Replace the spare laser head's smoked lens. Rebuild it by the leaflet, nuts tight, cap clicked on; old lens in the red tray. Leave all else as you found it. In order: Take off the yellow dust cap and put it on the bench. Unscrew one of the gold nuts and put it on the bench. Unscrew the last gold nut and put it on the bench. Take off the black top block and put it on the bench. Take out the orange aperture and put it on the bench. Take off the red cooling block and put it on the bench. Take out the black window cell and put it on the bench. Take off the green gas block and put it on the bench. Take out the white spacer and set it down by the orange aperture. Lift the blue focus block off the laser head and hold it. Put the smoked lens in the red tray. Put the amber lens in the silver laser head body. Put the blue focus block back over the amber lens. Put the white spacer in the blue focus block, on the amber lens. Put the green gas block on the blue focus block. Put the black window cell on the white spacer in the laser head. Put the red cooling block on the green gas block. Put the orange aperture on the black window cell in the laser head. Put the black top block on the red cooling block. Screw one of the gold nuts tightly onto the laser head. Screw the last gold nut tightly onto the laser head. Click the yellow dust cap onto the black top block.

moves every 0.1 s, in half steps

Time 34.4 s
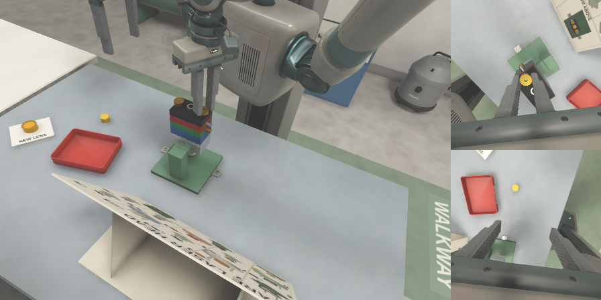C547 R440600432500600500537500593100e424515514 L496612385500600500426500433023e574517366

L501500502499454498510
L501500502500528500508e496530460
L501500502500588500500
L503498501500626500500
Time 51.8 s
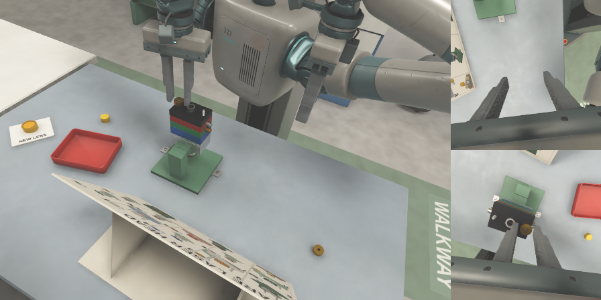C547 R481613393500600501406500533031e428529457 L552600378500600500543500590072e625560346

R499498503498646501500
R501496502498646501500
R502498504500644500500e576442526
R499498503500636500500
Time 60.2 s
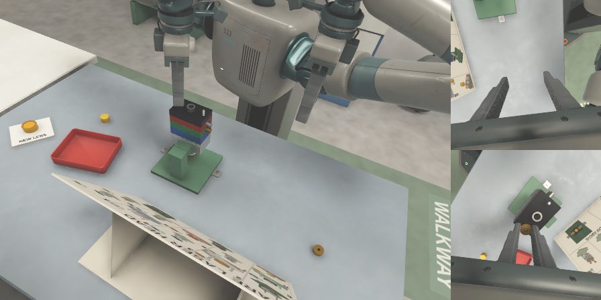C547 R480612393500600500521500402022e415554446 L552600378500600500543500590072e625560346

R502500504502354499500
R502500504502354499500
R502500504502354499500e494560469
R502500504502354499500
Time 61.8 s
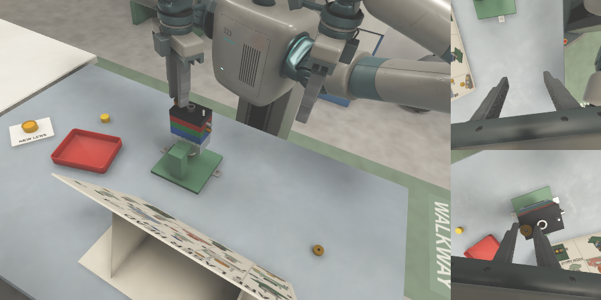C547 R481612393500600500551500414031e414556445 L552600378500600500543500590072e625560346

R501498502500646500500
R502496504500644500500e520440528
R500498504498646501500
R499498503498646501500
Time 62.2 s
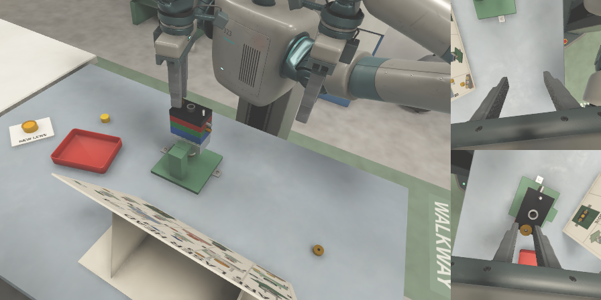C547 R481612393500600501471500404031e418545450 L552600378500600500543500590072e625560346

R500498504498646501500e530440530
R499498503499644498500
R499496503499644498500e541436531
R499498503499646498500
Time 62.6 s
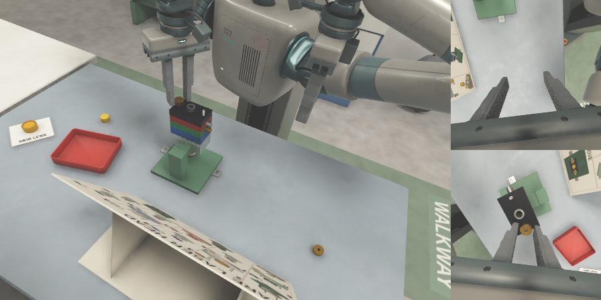C547 R481612393500600501409501458031e423535455 L552600378500600500543500590072e625560346

R499496503498646501500
R502498504498646501500
R501498502500644500500e566438527
R499498503500644500500
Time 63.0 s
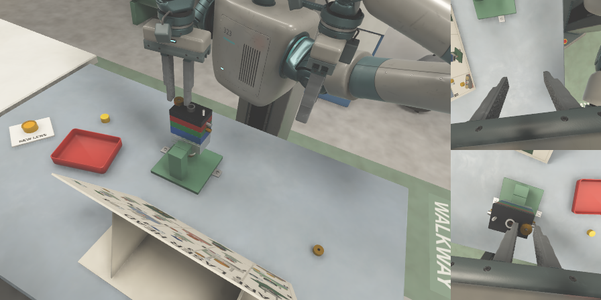C547 R481612393500600500408500539031e432525460 L552600378500600500543500590072e625560346

R499498503500646500500
R499496503500646500500
R499498503500646500500
R499496503500642500500
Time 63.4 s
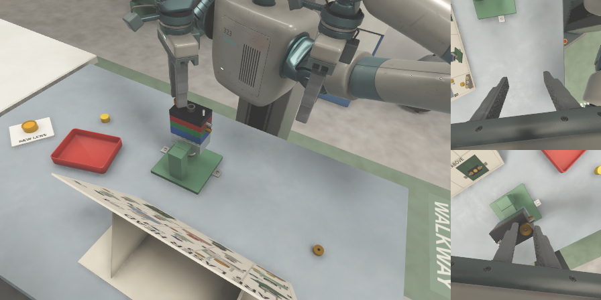C547 R481612393501600500468500595031e445515465 L552600378500600500543500590072e625560346

R499498503499606503500
R499498503499562503500
R499498503
R499498503500506500500
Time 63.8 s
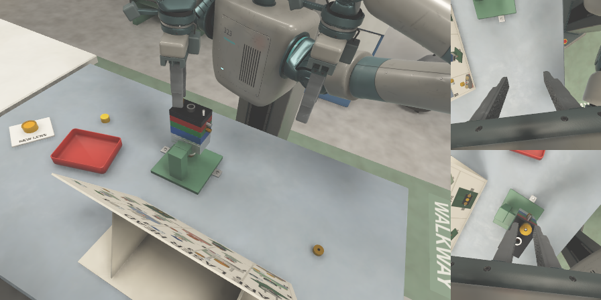C547 R481612393500600500505500600031e454510466 L552600378500600500543500590072e625560346

hold
hold
R502498504500452500469e447528485
R502498504500406500500
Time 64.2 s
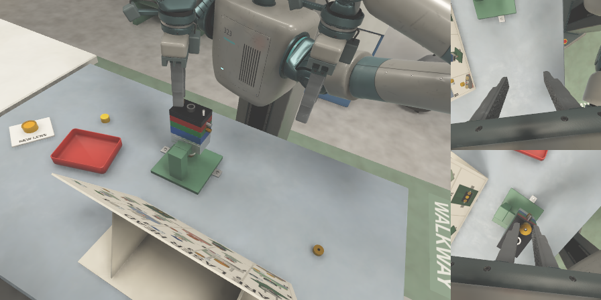C547 R481612393499600500493500600024e453511466 L552600378500600500543500590072e625560346

R499500503499368498500
R499500503499358498500
R499500503499354498500
R500500504500354500500 L502498504
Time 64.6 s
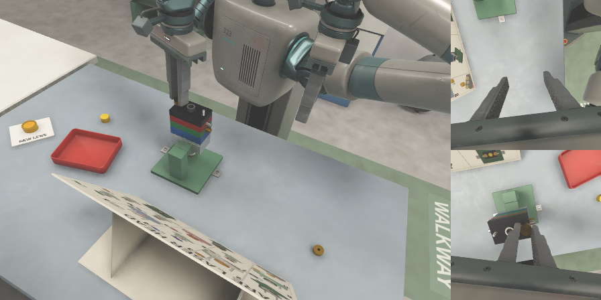C547 R481612393500600500423500564022e437521462 L552600378500600500543500590072e625560346

R500500504500354500500e432564468
R500500504499354498500
R500500504501354497500
R502500504502354499500e451570466
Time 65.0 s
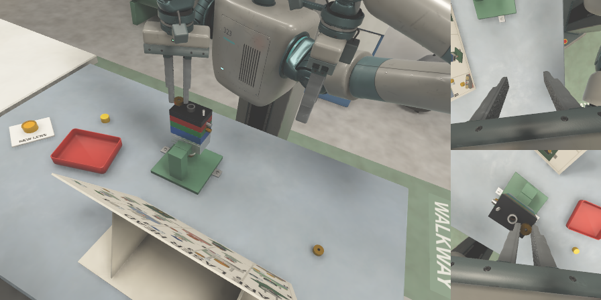C547 R481612393500600500401500486022e426531457 L552600378500600500543500590072e625560346

R502500504502354499500
R502500504500354500500
R502500504502354499500e464568466
R502500504501356497500e471558472
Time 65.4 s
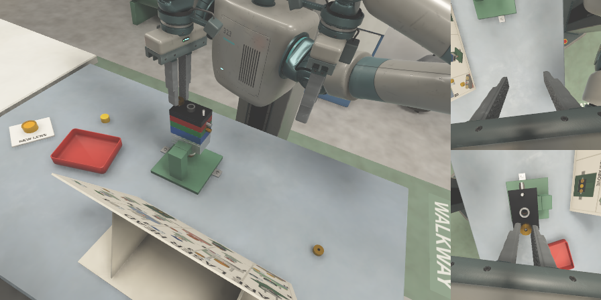C547 R480612393499600500444500417022e419542452 L552600378500600500543500590072e625560346

R502500504502358499500e480546476
R502500504500362500500
R502500504500362500500
R502500504502360499500e481562469
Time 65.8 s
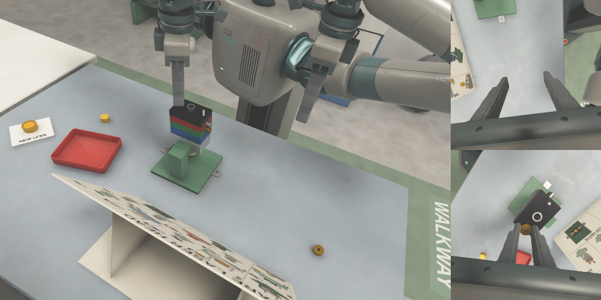C547 R480612393499600500521500402022e416550448 L552600378500600500543500590072e625560346

R502500504502356499500
R502500504502356499500
R502500504502354499500e490560469
R500500504502354499500
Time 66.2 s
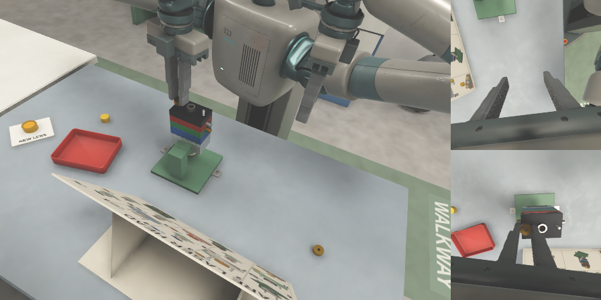C547 R480612393500600500586500450022e414560443 L552600378500600500543500590072e625560346

R500500504500354500500
R500500504500358500500
R500500504500392500500e501540479
R500500504500440500510
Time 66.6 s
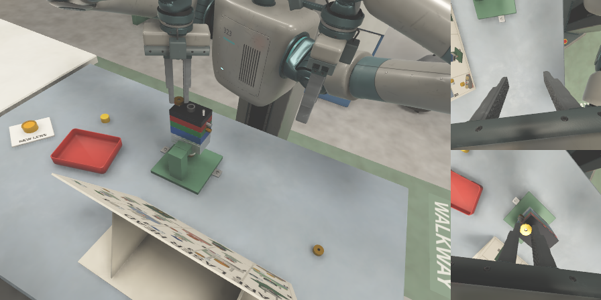C547 R481612393500600500598500521022e413569438 L552600378500600500543500590072e625560346

R500500504500514500509e501478511
R500500504500578500500
R500498504500622500500e504442527
R502498504500640500500
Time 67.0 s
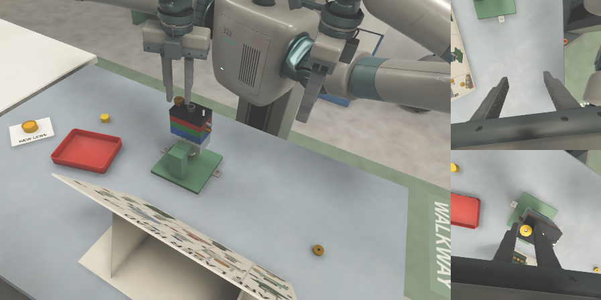C547 R481612393500600500598500480031e413564441 L552600378500600500543500590072e625560346

R501498502500644500500e508444527
R501498502499644498500
R499498503499646498500e512442530
R500498504499646498500
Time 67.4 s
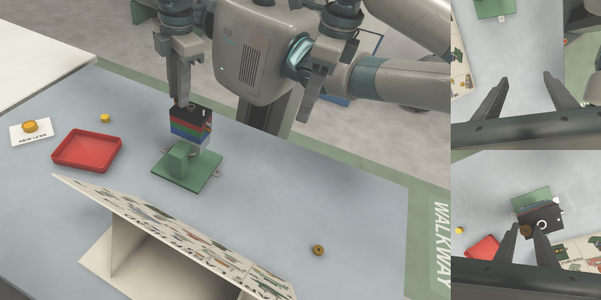C547 R481612393500600500551500414031e415554446 L552600378500600500543500590072e625560346

R500498504500646500500
R501498502500644500500e523440529
R501498502500644500500
R499498503498646501500
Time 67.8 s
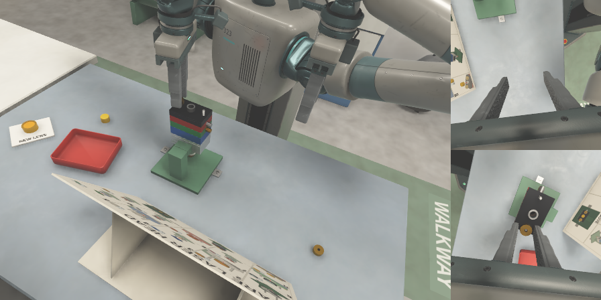C547 R481612393500600501471501404031e419544450 L552600378500600500543500590072e625560346

R499498503498646501500e532438531
R499498503498646501500
R499498503499646498500
R502496504499646498500e548438531
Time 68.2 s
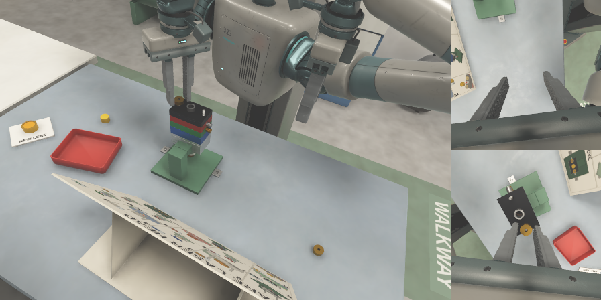C547 R481612393500600501409500458031e425534455 L552600378500600500543500590072e625560346

R499496503498644501500
R499496503498644501500
R500498504498644501500e566440528
R500498504500646500500
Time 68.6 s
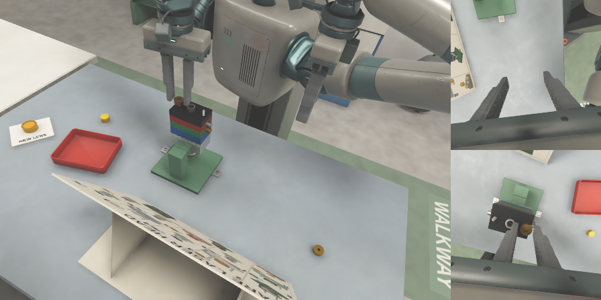C547 R481612393500600500408500539031e434523461 L552600378500600500543500590072e625560346

R499498503500646500500
R499496503500646500500e585446522
R499498503500644500500
R499498503500642500500
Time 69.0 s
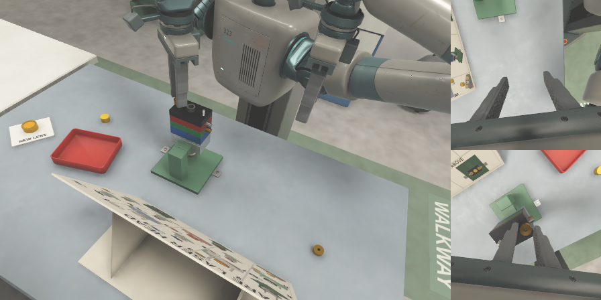C547 R481612393500600501467500595031e447514465 L552600378500600500543500590072e625560346

R499498503498608501500
R499498503498560501469
R500498504500486500500e471514489
R499498503500422500500
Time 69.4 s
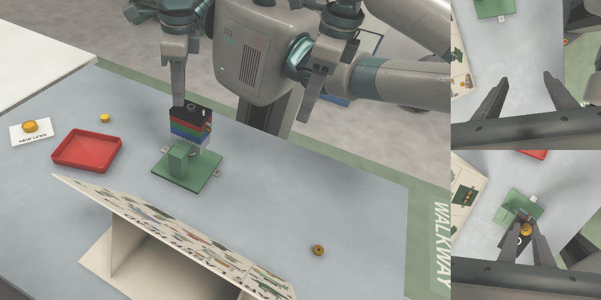C547 R481612393500600500495500600024e455510467 L552600378500600500543500590072e625560346

R500498504500378500500
R500498504500358500500
R500498504500354500500
R499500503500354500500
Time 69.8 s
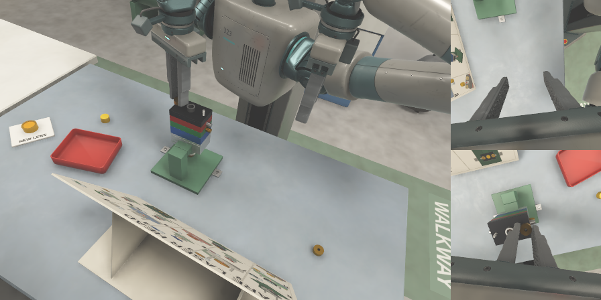C547 R481612393499600500426500567024e440518463 L552600378500600500543500590072e625560346

R499500503501354497500
R499500503502354499500
R499500503502354499500e437570465
R501500502500354500500
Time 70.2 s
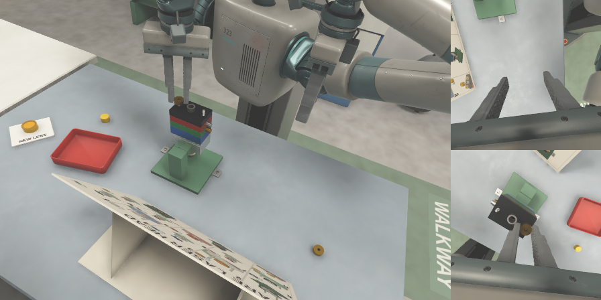C547 R481612393499600500401499490024e428529458 L552600378500600500543500590072e625560346

R502500504499356498500
R502500504499356498500e456568468
R502500504501354497500
R502500504502354499500
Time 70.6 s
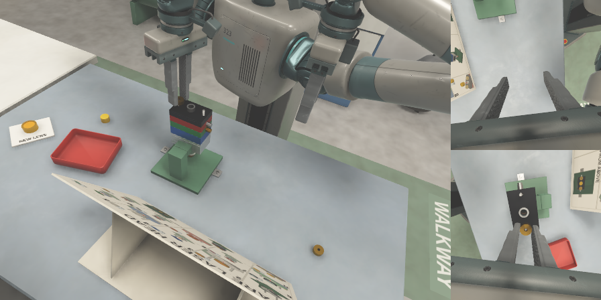C547 R480612393500600500441500419024e420540453 L552600378500600500543500590072e625560346

R502500504502358499500e475558470
R502500504502362499500e482546475
R502500504502362499500
R502500504502360499500
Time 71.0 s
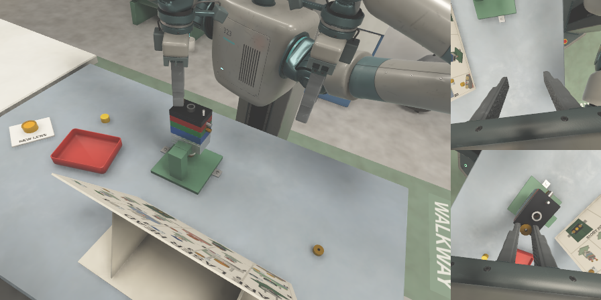C547 R480612393499600500517500401024e417548449 L552600378500600500543500590072e625560346

R502500504502358499500e484560470
R502500504502356499500
R502500504502354499500
R502500504500354500500e492560469
